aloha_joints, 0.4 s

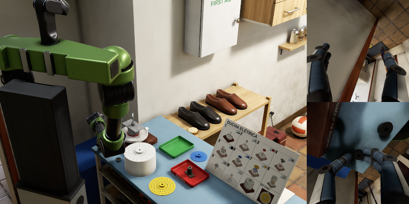R joints -42 15 71 -29 -56 -132, 507 103 878, 0 0 -100, -100 -7 0, 26, tips 0 -22 145, 12 20 147, -12 21 147. L joints 41 36 77 -30 -114 -46, 532 686 1112, 33 34 -88, -94 6 -33, 126, tips 0 75 145, 12 -74 147, -12 -74 147. Torso joints 772. Base. Camera -994 -765 2129, 82 30 -49, 34 -94 -2
[0.714, 0.636, 1.337, -0.524, -1.988, -0.803, 1.00, 0.000, 0.075, 0.145, 0.012, -0.074, 0.147, -0.012, -0.074, 0.147, -0.731, 0.270, 1.236, -0.498, -0.980, -2.308, 0.20, 0.000, -0.022, 0.145, 0.012, 0.020, 0.147, -0.012, 0.021, 0.147, 0.772, 0.000, 0.000, 0.000]

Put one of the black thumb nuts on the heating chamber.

[0.714, 0.636, 1.337, -0.524, -1.988, -0.803, 1.00, 0.000, 0.075, 0.145, 0.012, -0.074, 0.147, -0.012, -0.074, 0.147, -0.731, 0.270, 1.236, -0.498, -0.980, -2.308, 0.10, 0.000, -0.016, 0.145, 0.012, 0.011, 0.147, -0.012, 0.013, 0.147, 0.772, 0.000, 0.000, 0.000]
